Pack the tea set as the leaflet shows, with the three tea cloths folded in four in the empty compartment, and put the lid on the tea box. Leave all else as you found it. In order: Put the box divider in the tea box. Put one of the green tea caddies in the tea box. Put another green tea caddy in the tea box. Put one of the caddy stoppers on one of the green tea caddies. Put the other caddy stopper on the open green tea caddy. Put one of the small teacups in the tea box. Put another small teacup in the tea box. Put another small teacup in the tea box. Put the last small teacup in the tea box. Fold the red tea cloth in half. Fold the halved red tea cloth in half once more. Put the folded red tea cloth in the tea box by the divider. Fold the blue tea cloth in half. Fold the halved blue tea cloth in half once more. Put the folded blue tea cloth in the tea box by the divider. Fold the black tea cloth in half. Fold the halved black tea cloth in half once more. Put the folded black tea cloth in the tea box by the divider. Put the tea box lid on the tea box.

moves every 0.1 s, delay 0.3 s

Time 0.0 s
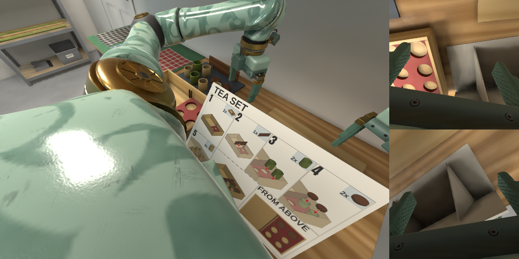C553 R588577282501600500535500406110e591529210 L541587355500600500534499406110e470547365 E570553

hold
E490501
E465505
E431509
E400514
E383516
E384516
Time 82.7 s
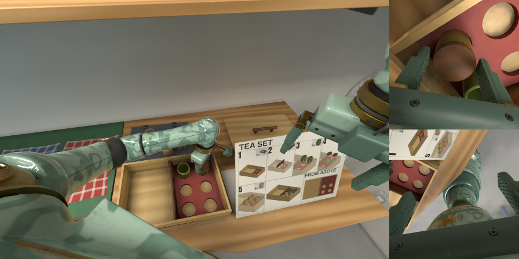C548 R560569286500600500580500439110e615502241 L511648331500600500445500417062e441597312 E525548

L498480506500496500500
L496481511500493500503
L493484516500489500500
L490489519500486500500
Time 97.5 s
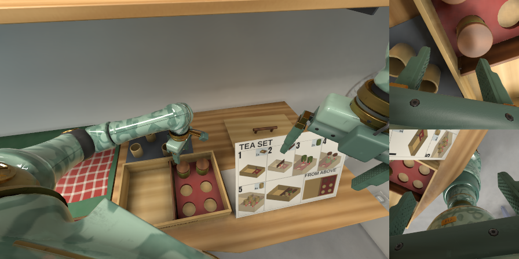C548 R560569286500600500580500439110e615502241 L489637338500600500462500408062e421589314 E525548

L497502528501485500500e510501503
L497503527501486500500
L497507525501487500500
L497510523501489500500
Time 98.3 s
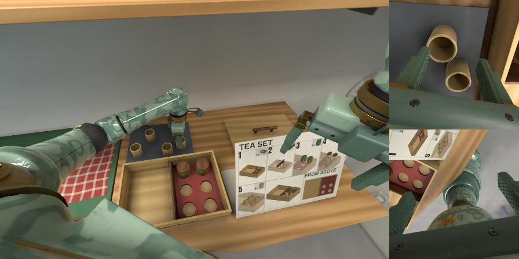C548 R560569286500600500580500439110e615502241 L487641361500600500499500400062e429588317 E525548

hold
hold
hold
L500502500
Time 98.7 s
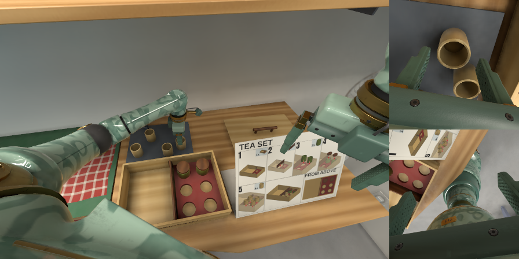C548 R560569286500600500580500439110e615502241 L486644364500600500503500400062e431589317 E525548

L500504500
L500507499
L499510499
L499513500
L500514500
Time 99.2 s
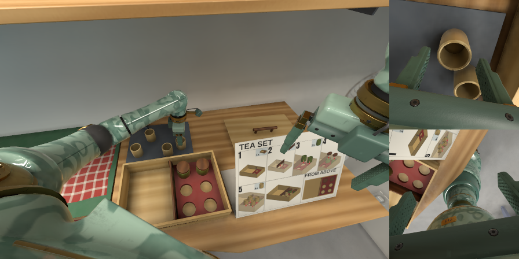C548 R560569286500600500580500439110e615502241 L486645364500600500503500400062e431590316 E525548

L500513500
L500511499
L500508500
L500505500
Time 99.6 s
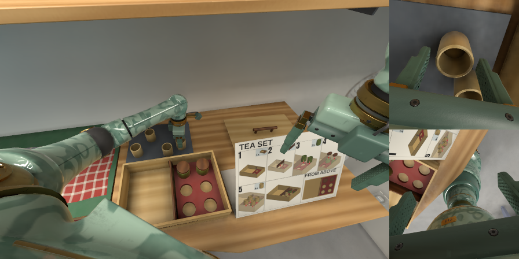C548 R560569286500600500580500439110e615502241 L486651364500600500503500400062e433592315 E525548

L500502500
hold
hold
L500499499500500500496
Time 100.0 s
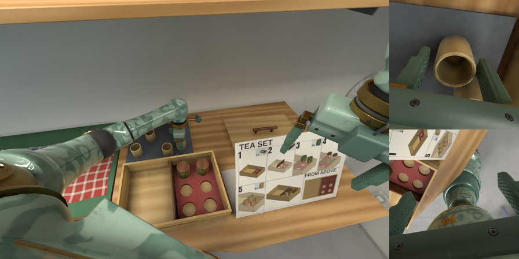C548 R560569286500600500580500439110e615502241 L486654364500600500503500400062e433592315 E525548

hold
L500500500500500500496
hold
L500499500500500500496
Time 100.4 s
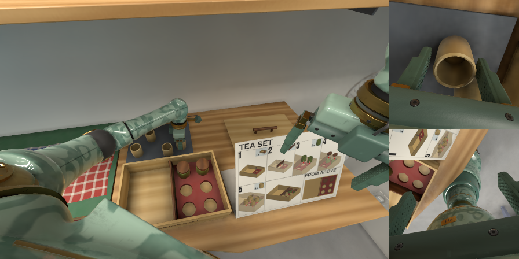C548 R560569286500600500580500439110e615502241 L486654364500600500503500400058e433592315 E525548

hold
L500499500500500500496
hold
L500500499500500500496
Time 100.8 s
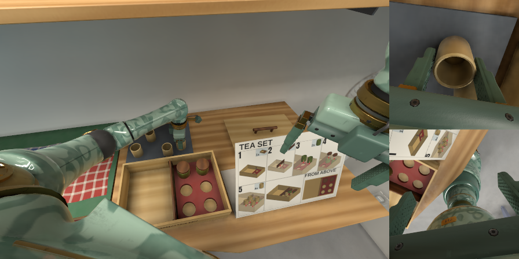C548 R560569286500600500580500439110e615502241 L486654364500600500503500400050e433592315 E525548

hold
hold
hold
L500497500
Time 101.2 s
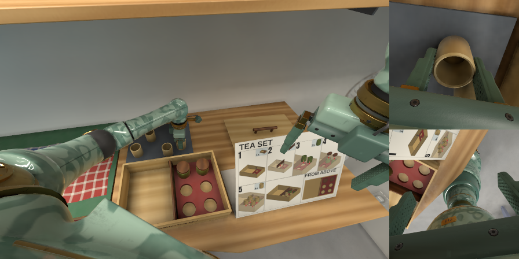C548 R560569286500600500580500439110e615502241 L486654364500600500503500400047e433592315 E525548

L500492500
L500485500
L500479500
L500472499500501500500
L502466497500502500500
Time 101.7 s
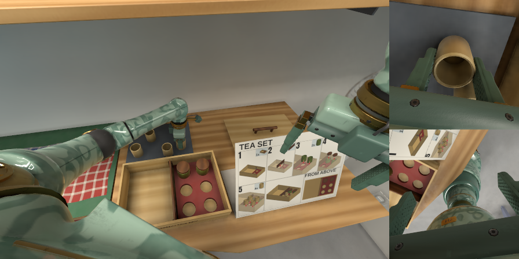C548 R560569286500600500580500439110e615502241 L486652364500600500503500400047e432591315 E525548

L504464493500504500500
L506466489500506500500
L511472481500508500500
L515480473499509500500
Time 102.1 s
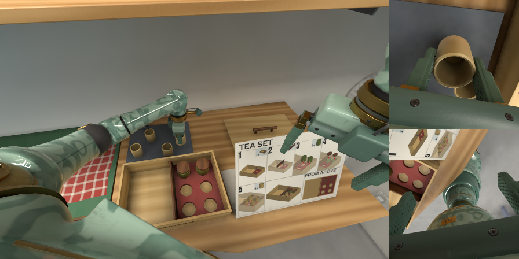C548 R560569286500600500580500439110e615502241 L487640363500600501501501400047e429587318 E525548

L519490466499511500500
L522497461499513500500e506506498
L523499459499514500500e509509497
L523499458500513500500
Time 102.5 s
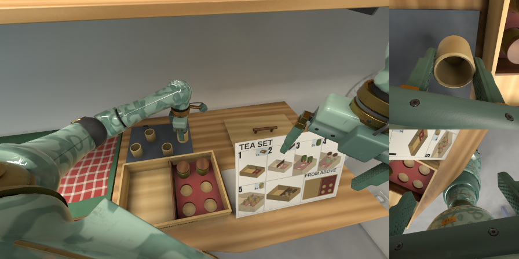C548 R560569286500600500580500439110e615502241 L492630354500600501489501401047e428584320 E525548

L523499459500513500500
L523500459499513500500
L522501460499513500500
L522503461500512500500e519509496
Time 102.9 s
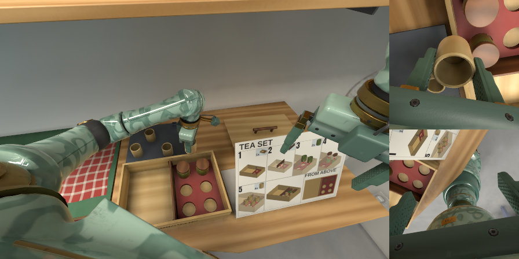C548 R560569286500600500580500439110e615502241 L501629337500600501470501405047e433587319 E525548

L519508466500511500500e518513493
L515514471500509500500e515515490
L511520479499507500500e510517487
L507524486500505500500
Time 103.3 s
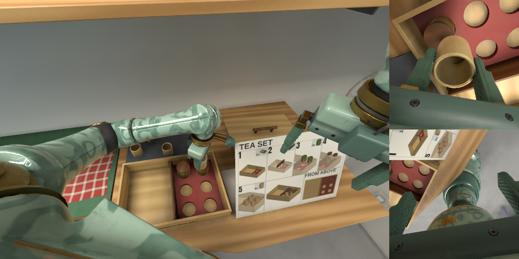C548 R560569286500600500580500439110e615502241 L511630320500600501453501412047e440591317 E525548

L504525492
L502524496
L500521498
L499518499
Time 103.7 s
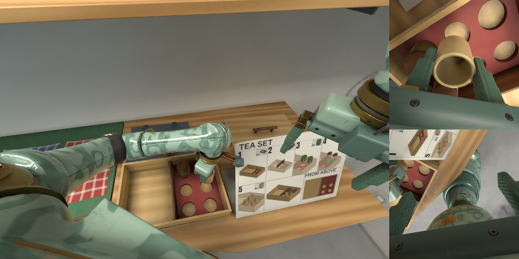C548 R560569286500600500580500439110e615502241 L515639312500600500445500417047e444598312 E525548

L500512500
L500507500500501500500
L500503500
hold
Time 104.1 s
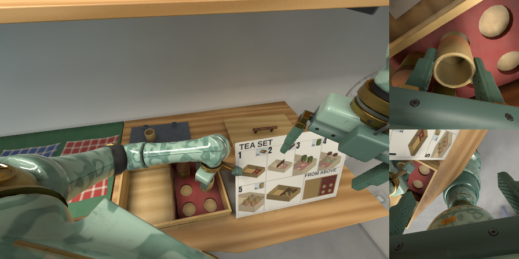C548 R560569286500600500580500439110e615502241 L515648312500600500445500417047e443601308 E525548

hold
hold
L499501499
L499503499
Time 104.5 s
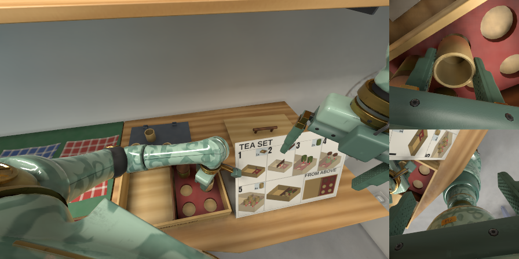C548 R560569286500600500580500439110e615502241 L515649312500600500444500417047e443602307 E525548

L499504499
L499504499
L500504500
L500504500
L500504500
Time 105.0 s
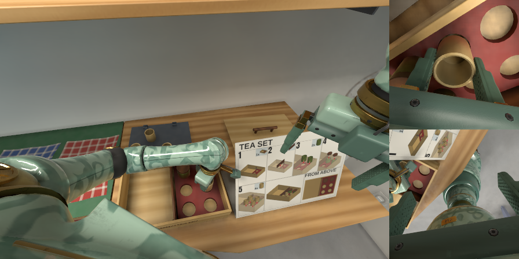C548 R560569286500600500580500439110e615502241 L515651312500600500444500417047e443602307 E525548

L500505500
L500505500
L500505499e500504494
L499504499
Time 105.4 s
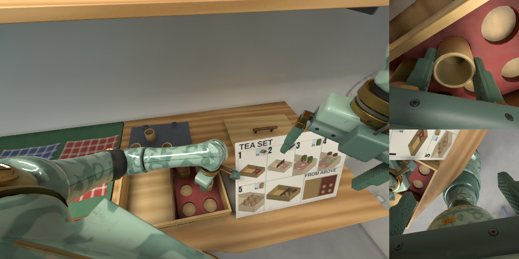C548 R560569286500600500580500439110e615502241 L515653312500600500444500417047e443603306 E525548

hold
L500500500
L500500500
hold
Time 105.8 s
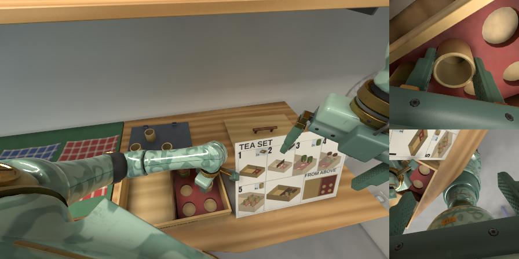C548 R560569286500600500580500439110e615502241 L515655312500600500444500417047e443604304 E525548

hold
L500499500500500500510
L500499500500500500509
hold
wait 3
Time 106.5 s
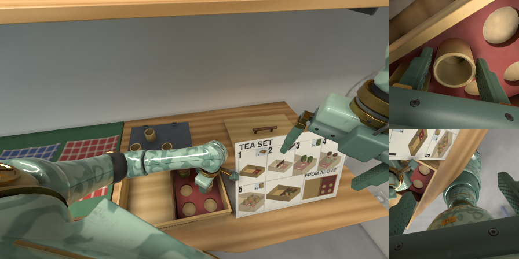C548 R560569286500600500580500439110e615502241 L515655312500600500444500417056e443604304 E525548

L500496499
L500491499
L500484500
L499477501500499500500
L496472503500498500500
L492470507500496500500
L485474515500493500500
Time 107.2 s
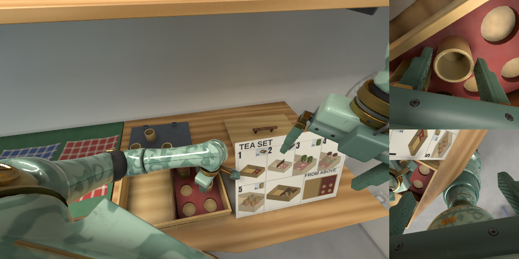C548 R560569286500600500580500439110e615502241 L515650312500600500444500417056e443602307 E525548

L478479521499491500503
L472487526499488500500e474488507
L469493530500487500500e472491502
L466498532500486500500e471492499
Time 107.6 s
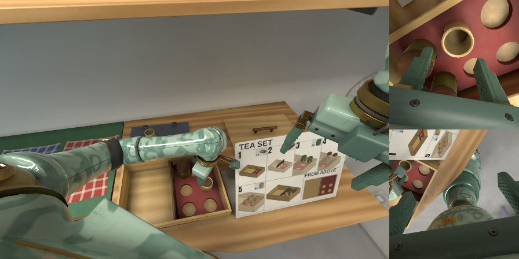C548 R560569286500600500580500439110e615502241 L510639316500600501451501413056e437595313 E525548

L466500533500486500503e472491498
L465502532500486500500e474491497
L466501532500486500500e477491497
L466502531500487501500e480492497
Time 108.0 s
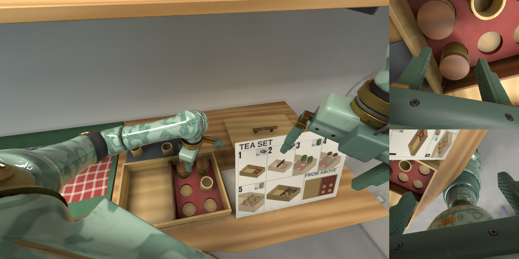C548 R560569286500600500580500439110e615502241 L497636329501600500468500405062e425591313 E525548

L468503530500487501500
L471507528501488500500
L475510524501490500500
L480513517500493500500
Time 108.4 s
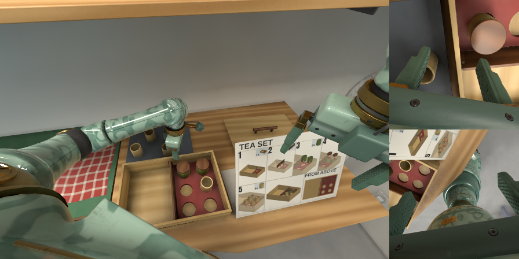C548 R560569286500600500580500439110e615502241 L483637343500600500488500401062e416588312 E525548

L486513512500496500500
L492511508501498500500
L496507504501498500500
L498503501
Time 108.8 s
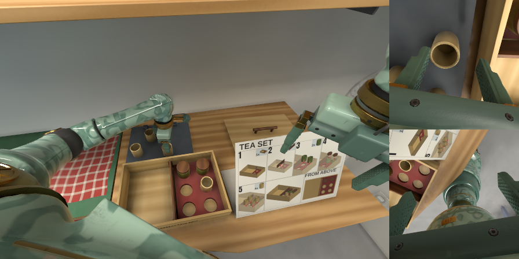C548 R560569286500600500580500439110e615502241 L473641352500600499501499400062e413587310 E525548

L499501500
hold
hold
L500501500
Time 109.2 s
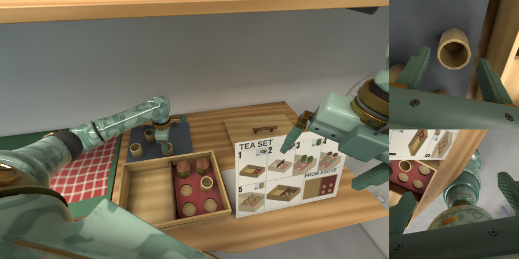C548 R560569286500600500580500439110e615502241 L471644354501600500503500400062e413588310 E525548

L500503500
L500507500500501501500
L500510499
L500513499
L499514500
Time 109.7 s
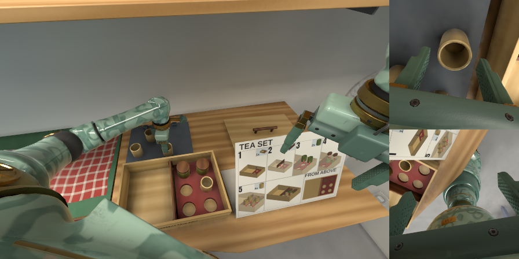C548 R560569286500600500580500439110e615502241 L471646354500600500503500400062e414589310 E525548

L499514500
L500512500500500500500
L500508499
L500504499
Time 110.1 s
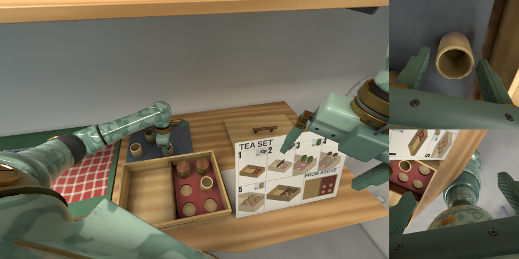C548 R560569286500600500580500439110e615502241 L471652354500600500502500400062e415591308 E525548

L500502500
hold
hold
hold
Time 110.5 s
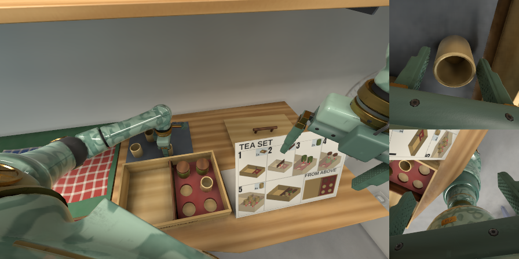C548 R560569286500600500580500439110e615502241 L471654354500600500502500400062e416592308 E525548

L500499499500500500496
hold
L499500500500500500496
L499500500
L500499500500500500496
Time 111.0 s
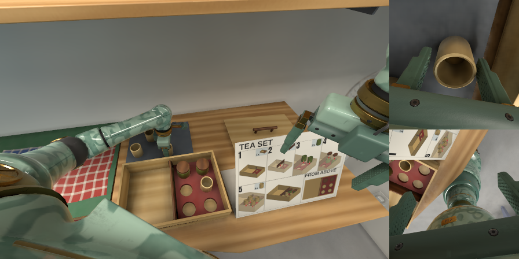C548 R560569286500600500580500439110e615502241 L471654354500600500502500400058e416592308 E525548

hold
L500500499500500500496
L500500499
L500500499500500500496
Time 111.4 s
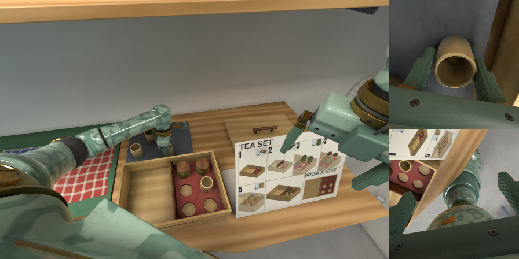C548 R560569286500600500580500439110e615502241 L471654354500600500502500400050e416592308 E525548

hold
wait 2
L500497500
L500493500
L500486500
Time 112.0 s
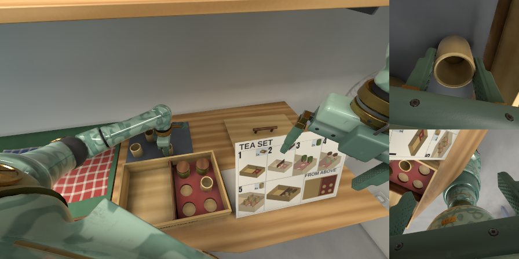C548 R560569286500600500580500439110e615502241 L471654354500600500502500400047e416592308 E525548

L500481500
L500474499e496492504
L501469498500501500500
L502466495500503500500
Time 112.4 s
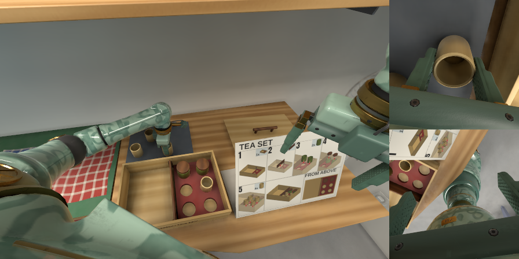C548 R560569286500600500580500439110e615502241 L471649354499600500502500400047e415590309 E525548

L505466492500505500500
L508470485499507499500
L512477478499509499500
L515487471499511500500
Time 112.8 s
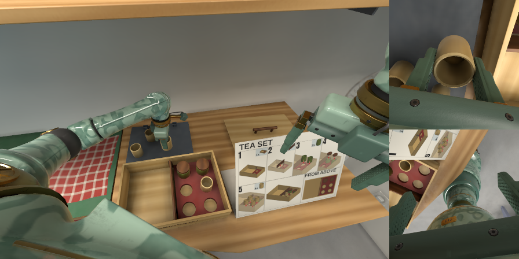C548 R560569286500600500580500439110e615502241 L472636352500600501498501400047e412585311 E525548

L518494465500513500500
L520498462500514500500
L521499461499515500500e509509499
L521500461499515500500e512510500
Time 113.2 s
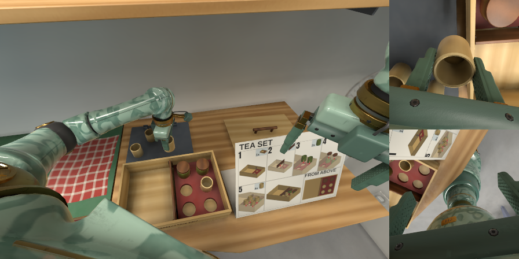C548 R560569286500600500580500439110e615502241 L478629340500600500482500402047e411583313 E525548

L520500461499514500500e514510501
L519502463500513500500
L518505465500513500500
L515510470500511500500
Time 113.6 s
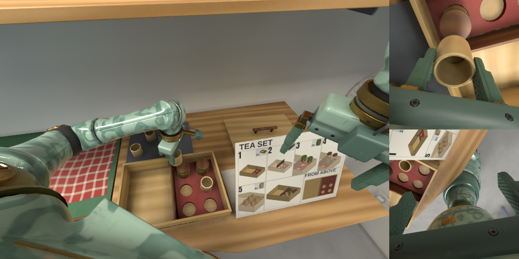C548 R560569286500600500580500439110e615502241 L487629324500600500462500407047e416586313 E525548

L512516476499508500500
L508521483499506500500
L505523489500504500500
L502524494e501517483
